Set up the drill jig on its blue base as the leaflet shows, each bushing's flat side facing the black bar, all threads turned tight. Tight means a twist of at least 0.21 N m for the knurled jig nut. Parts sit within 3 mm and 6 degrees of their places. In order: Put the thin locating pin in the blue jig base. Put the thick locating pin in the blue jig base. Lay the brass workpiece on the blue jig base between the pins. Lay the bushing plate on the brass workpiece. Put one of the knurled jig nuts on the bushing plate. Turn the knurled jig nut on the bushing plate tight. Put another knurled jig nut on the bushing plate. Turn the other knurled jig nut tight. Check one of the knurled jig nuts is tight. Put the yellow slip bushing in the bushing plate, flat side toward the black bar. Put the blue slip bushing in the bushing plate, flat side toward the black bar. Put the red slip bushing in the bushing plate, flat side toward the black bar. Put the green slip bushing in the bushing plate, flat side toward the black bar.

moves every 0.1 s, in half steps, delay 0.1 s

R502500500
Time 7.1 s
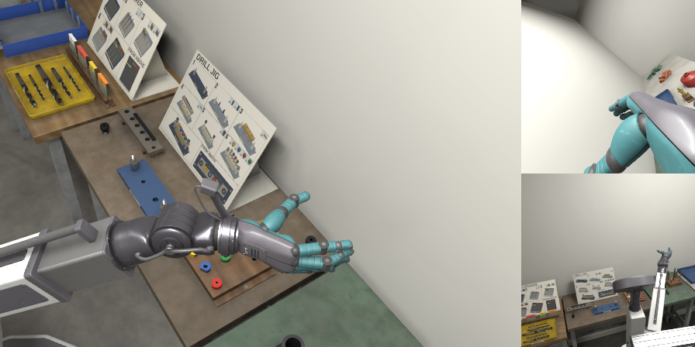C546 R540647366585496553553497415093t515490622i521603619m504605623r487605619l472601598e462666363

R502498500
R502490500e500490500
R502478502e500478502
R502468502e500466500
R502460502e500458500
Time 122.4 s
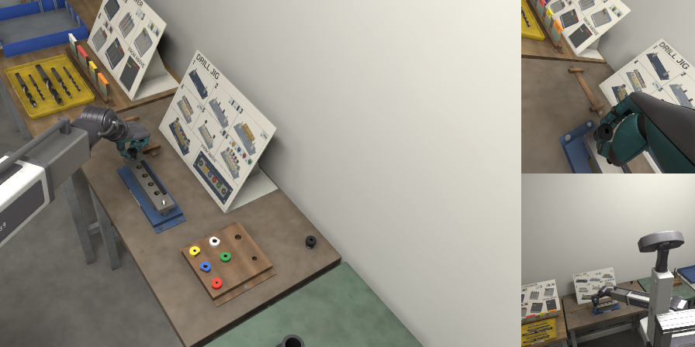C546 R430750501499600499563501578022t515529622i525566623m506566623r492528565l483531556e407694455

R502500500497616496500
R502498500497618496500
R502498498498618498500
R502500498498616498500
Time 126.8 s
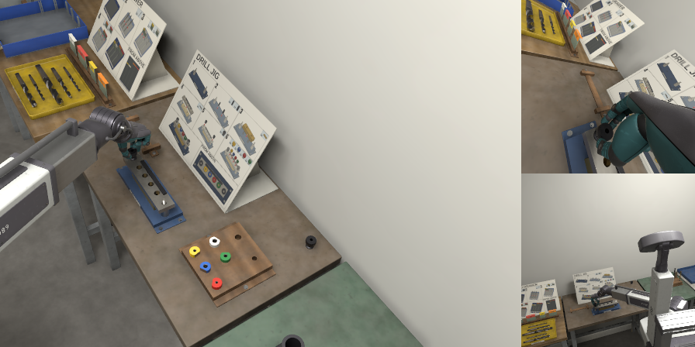C546 R430750501499600499547501588022t515529621i524567623m507566623r492529569l484530559e411695452

R502498500500612498500
R502498500499616496500
R502500500497618496500r500501497l500501500
R502498500498618498500
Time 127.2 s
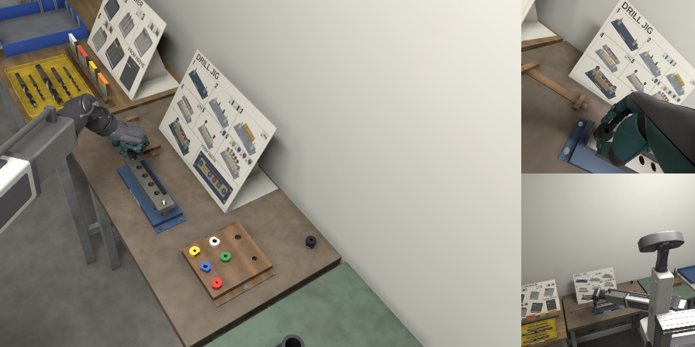C546 R429750501499600500596501528022t515529621i524567623m507566623r492528566l484530557e399695468

R502498500498618498500
R504500499498618498500
R504500499496616501500
R504498499496612501500
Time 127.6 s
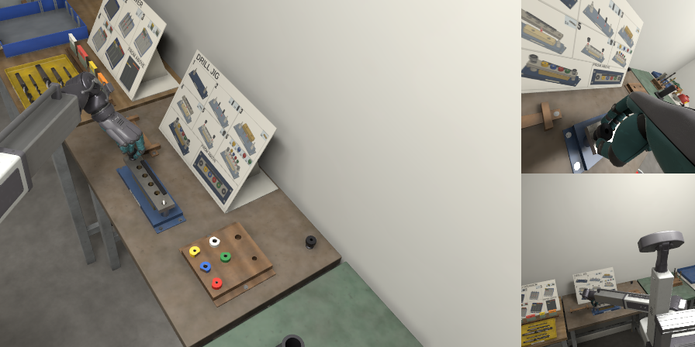C546 R429750501500600501585500447022t515529622i524566623m507566622r492529565l483531557e401695490

R502498500496594501500
R502498500498570500500
R502498500498536500500
hold
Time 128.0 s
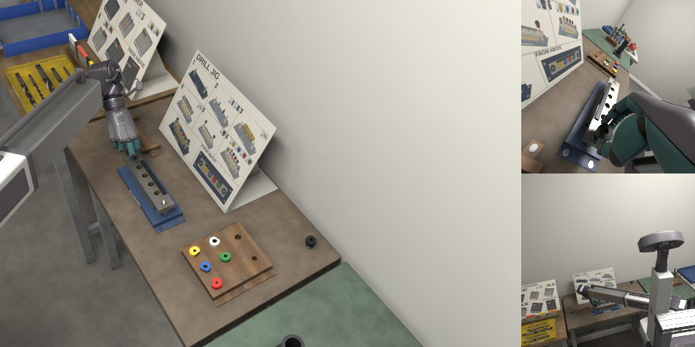C546 R429750501500600500540500408022t515528622i524566622m507566622r492529565l483531557e410696501

R502498498
R502498498500500502500
hold
hold
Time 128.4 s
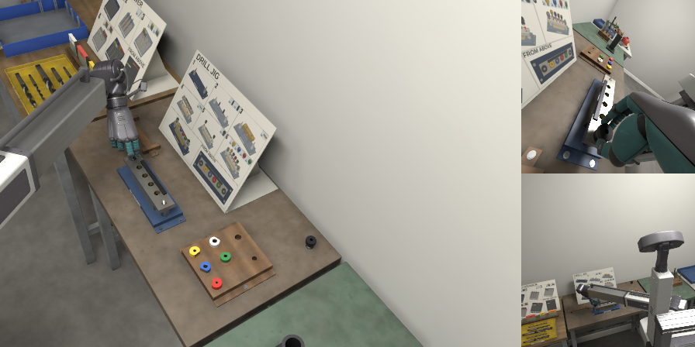C546 R429750501500600500538500408022t515528622i524566622m507566623r492529565l483531557e410696501

R502498498500472500500t502509498i499496500m500496499
R502498498500440500500t500502500i500499500m500499500r500500499
R502498498500410500500t499500500i500500499m500501500r500500501
R504500499500394500500t499499500i500500499r499500500
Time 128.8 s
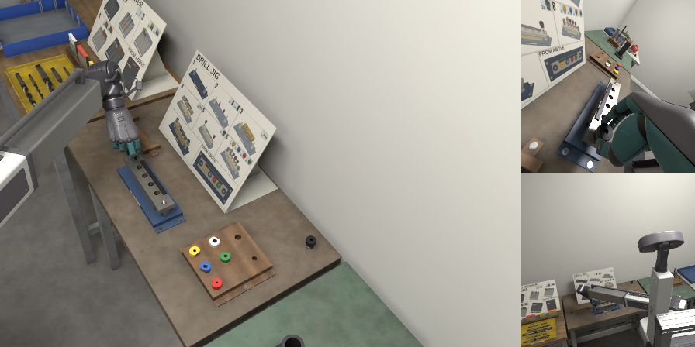C546 R429750501499600499562500422024t516527622i524567623m506566623r492529565l483531557e404695494

R504500499502384500500i500501500m500501500r500500499
R502500498502382500500t499499499m500501499r500500499
R502498498502382500500t499497499i500503500m500503499
R502500498502384500500i500502500m500503500
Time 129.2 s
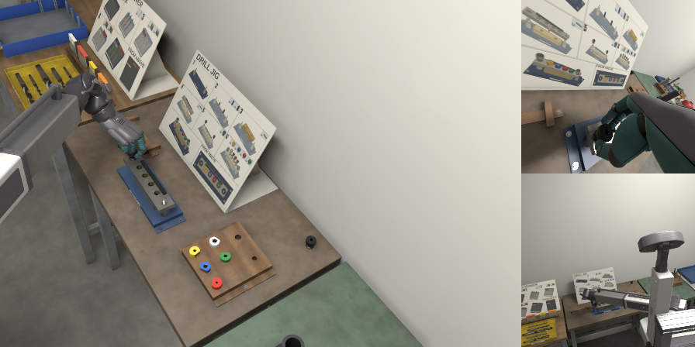C546 R429750501499600499600501491027t515526622i524568623m506568622r492529565l483531557e398695473

R504500497502382500500m500503500r500500501l500500501
R502500498502382500500i500501500r499501505l500499505
R504498499504388501500i500501500m500501500r499501505l499500509
R504498499504392501500i500501500l500500506
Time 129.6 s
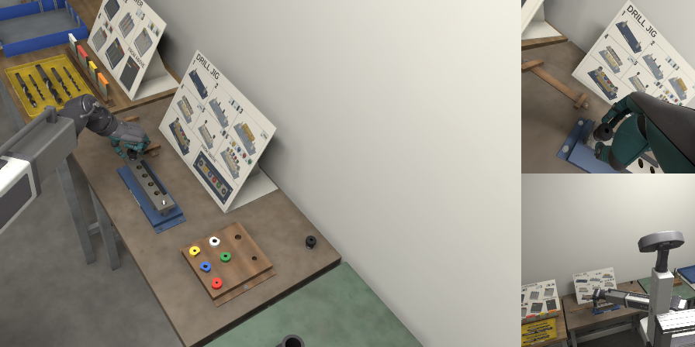C546 R429750501500600498574502568033t515523621i524570623m506571622r492529568l483531560e407695455

R506498499502394502500t500500501m500501501r500501503
R506498501502396502500i499501501r500501503l501500505
R506498501503394504500i499501500r500501503
R504498501503388504500r500501503
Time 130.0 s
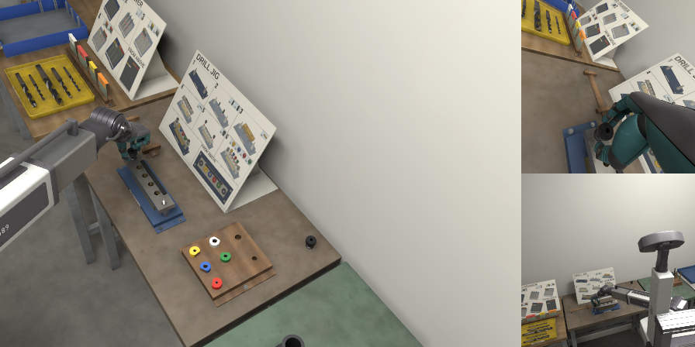C546 R429750501501600498508502600034t515523622i524572623m507572623r492530574l483530566e424695451

R504498501503384504500r500501503l500501502
R504498501503384504500l500501502
R504498501501384504500t500504500i500498501m500496500l500502503
R502498502500380502500t500506500i500494501m500494500
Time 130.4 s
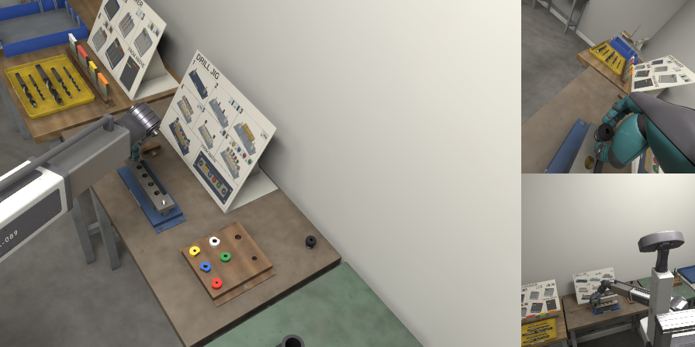C546 R430750501501600500433501574034t515523622i523572623m506572623r492532577l482531569e441695463

R504498501498392502500i500495500m500494500
R502498502498410502500t500501500i500494500m500495500
R502498500t500505498i500494499m500498499
R502500498498512502500t501511497i499492499m500496498r500499496l501499497
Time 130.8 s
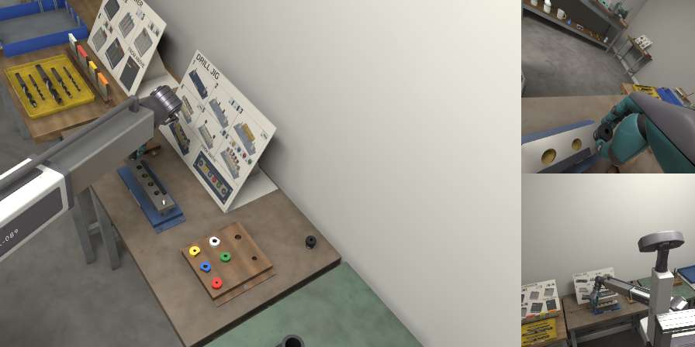C546 R430750502500600501401500513025t515526623i524567623m506566624r492532578l482532570e446695479

R504500497498566502500t501516495i499490498m500494497l501499496
R504498497498598500500t502514496i499492498m500495498r500499496l502499496
R504498497500612500500t503514495i499491498m499494497r500499496l502499496
R502498498502618500500r500499496l501499496
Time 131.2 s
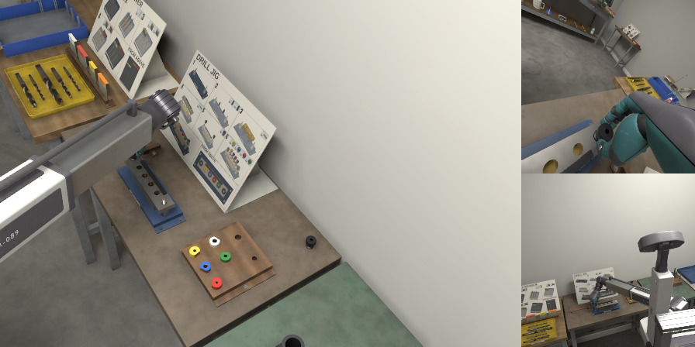C546 R430750501500600499418501557022t514529622i524566623m507566623r492531574l483531566e442695465

R502498498502620500500r500499496l501499496
R502498498502620500500m500494498r500499496l501500496
R502498498502616498500i498490498r500499496
R502498500502610498500r500499496l500500498
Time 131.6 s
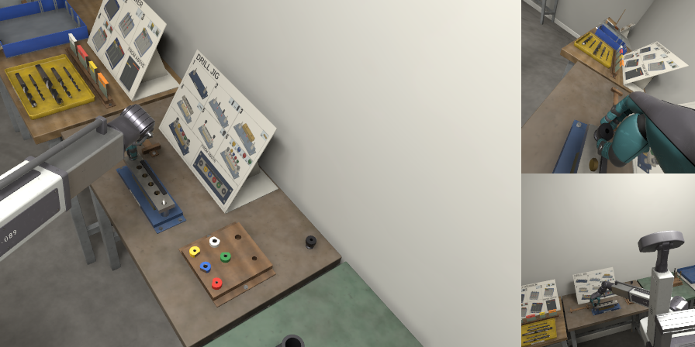C546 R430750501499600499487501599022t514529621i525566623m506566622r492529570l484530560e425695451

R502498500502606498500r500499496l500500498
R502498500502604498500
R502498500500606498500t503513496r500500496l500501499
R502498500500612498500
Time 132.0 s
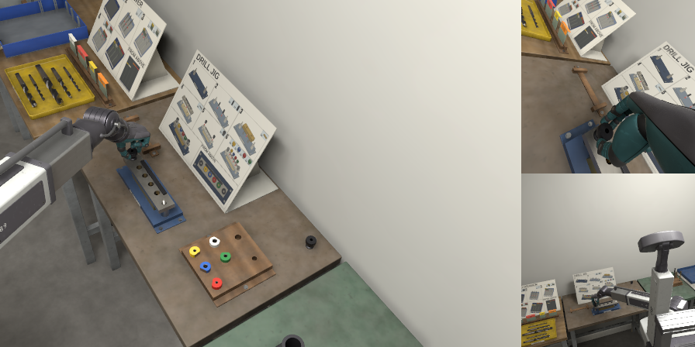C546 R430750501499600499558501581022t515529621i524566623m506566622r492528566l483530558e408695454

R502498500500616498500
R502498500500618498500
R502498500500618498500
R502498500498618498500
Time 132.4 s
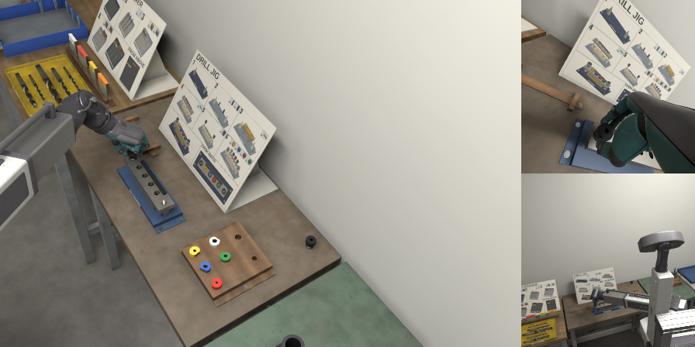C546 R429750501499600500599501513022t515529622i524566623m506566622r492529565l483531557e398695472

R502498500498618498500
R502498500498618500500
R502498500498614500500
R504498501496602501500
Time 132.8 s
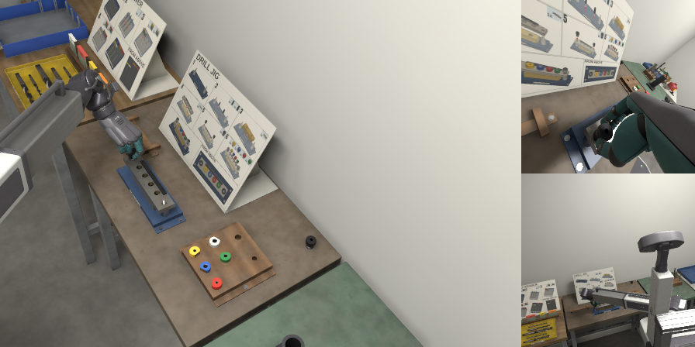C546 R429750501500600501577501436022t516528622i524566623m506565622r492529565l483531557e403696493

R504498499496576501500t502511497i498492498m500497499
R504498499498518502500t501504499i499498500m500499500r500500499
R502498500500460502500t501500500i500501500m500501500r500500501
R502498498500416500500t501500500r499500500
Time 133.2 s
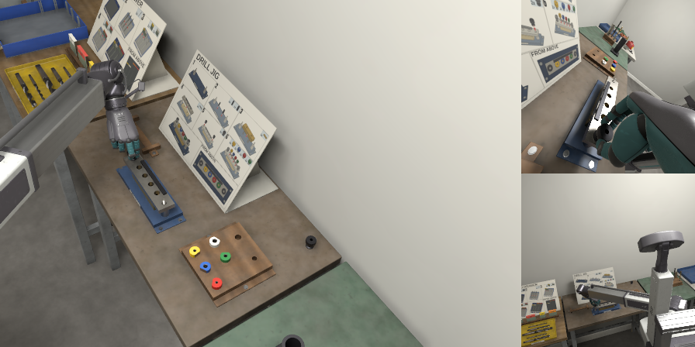C546 R429750501499600499551500414024t515528622i524566623m506566622r492529565l483531557e406696498

R502498498500394500500t500499500i500501500m500501500r500500499
R502498498500386500500i500501500m500501500r500500499
R502500500502384500500t499498500i500503500m500503500
R502500500502382500500t499497500i500505500m500503500
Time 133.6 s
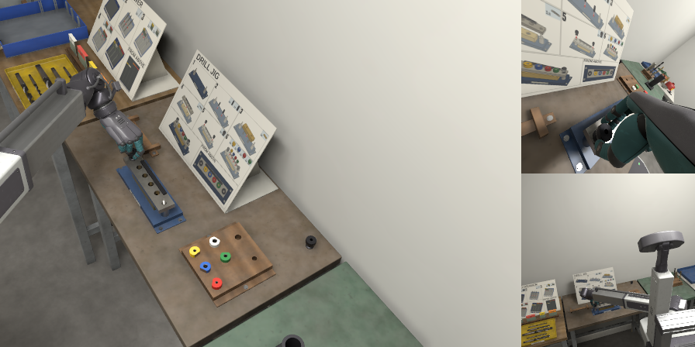C546 R429750501499600498596500471027t516526622i524568624m506567622r492529565l483531557e398695479

R504500497502382500500t499497500i500504500
R504500497502382502500i500503499m500502500r500500503l499501504
R502500498502386502500i500501499r500499506l499501506
R502498500504388501500r499502508l500501510
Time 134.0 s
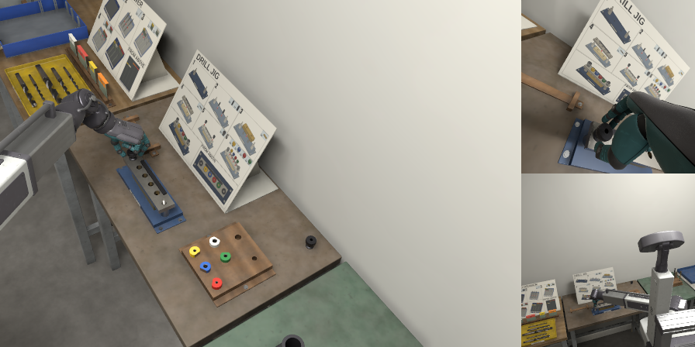C546 R430750501499600498585502552034t515523622i524572623m506571622r492529567l482531559e404695458

R504498499504392501500m500501500r499502508l500501507
R506498499504396501500i500499500r499502505
R506500501502398502500r500501503l500501502
R504500501503396504500r500501502l500500502
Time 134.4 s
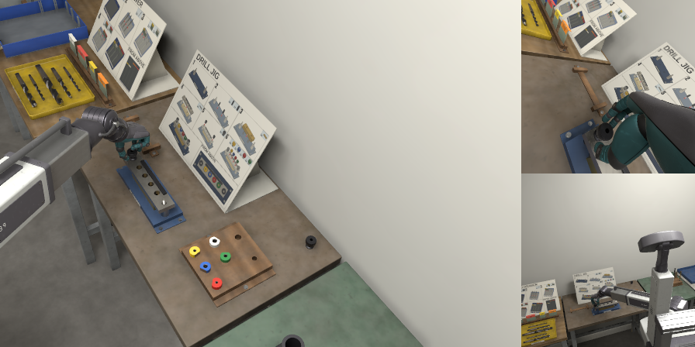C546 R429750501501600498526501597034t515523622i524572623m506572622r491530576l482532567e419695451

R504498501501390504500
R504498501501384504500l500500503
R504498501501382504500l500500501
R502498502501382504500t500504500i500497500m500498500l500500502
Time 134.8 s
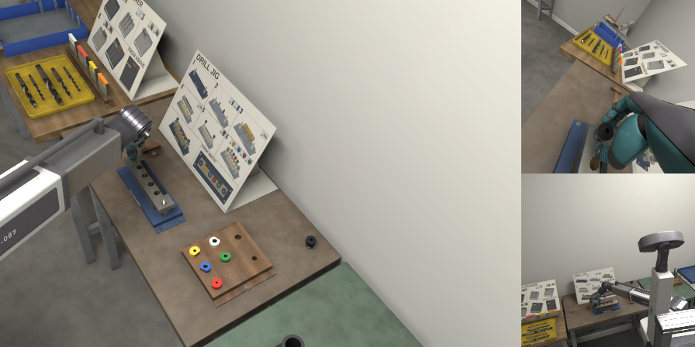C546 R430751501502600499449502586034t515523622i524572623m506572622r492531578l482532570e438695459

R502498502501384504500t500505500i500496500m500496500
R502498502499392504500t500505500i500496500
R502498502499408504500t500505500i500496500m500496500
R502498500498436502500t499500500i500496500m500496500
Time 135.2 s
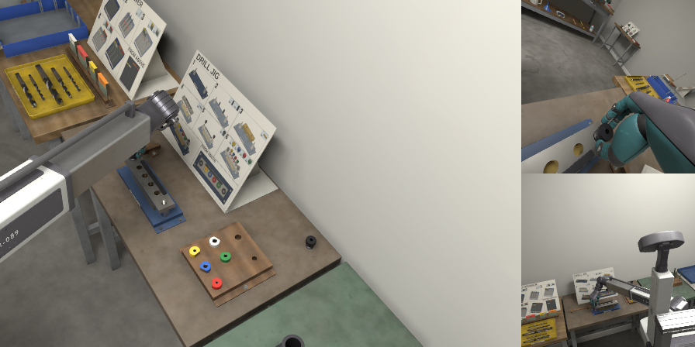C546 R430750501501600501403501525026t515527622i524568623m506568622r492531578l482532571e446696477

R502498500498470502500t499500500i499500500
Rt500505499i499497500m501500500l501500500
Rt501512497i499495499m500498499r500499496l501500497
R502498500498500500500t502517495i499491498m500495498l502499496
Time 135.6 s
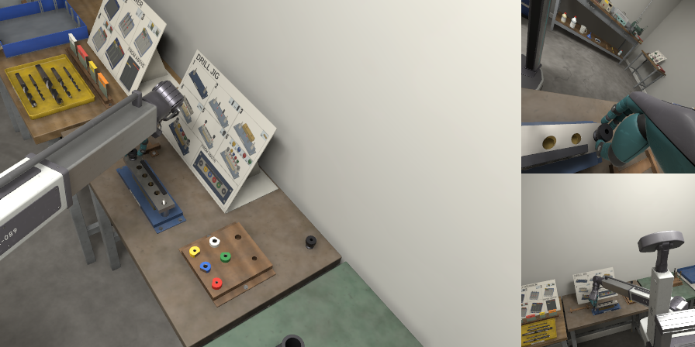C546 R430750501500600500400500505025t515527622i524567623m506567623r492531578l482532570e447696481

Rm500493498r500499496
Rt502516495i499490498m500492497r500499496l502499496
R502498498500514500500r500499496l501499496
R502498498500542500500r500499496l501499496
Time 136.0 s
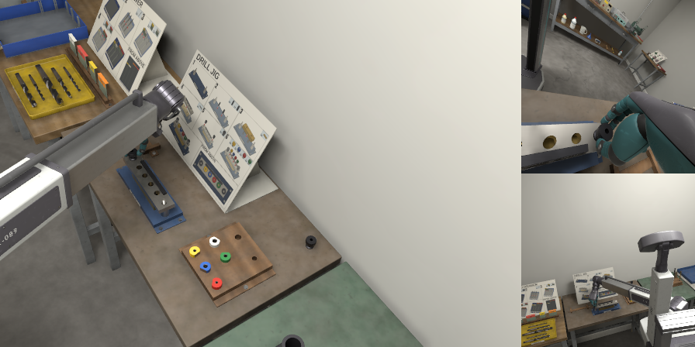C546 R430750502500600499400500505022t515529622i525566623m506566622r492530573l483531565e447696481

R502500498500572500500i498491498r500499496l501500496
R502500498500596500500r500499496l501500497
R502500498502608500500r500499496l501500497
R502500498502614500500t503517494r500499496
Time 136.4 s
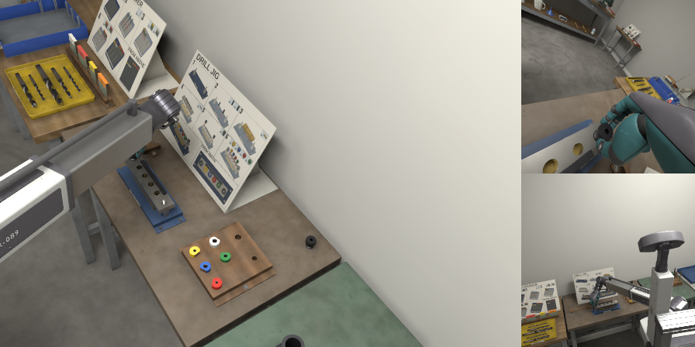C546 R430750501500600499417501556022t515529622i524566623m506566622r492529569l483530560e442696465

R502500498502614500500
R502500498500614498500r500500497l500501499
R502498498500612498500
R502498498502608498500
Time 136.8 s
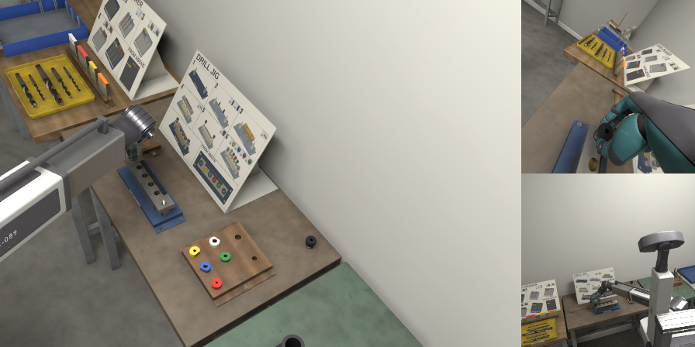C546 R430750501499600498484502599022t515529622i524566623m506566622r492528566l483530558e426695452

R502500498502604498500t503516495r499501498
R502500500502604498500
R502498500500604498500t507515495m499491497r500501498l501500500
R502498500500608498500
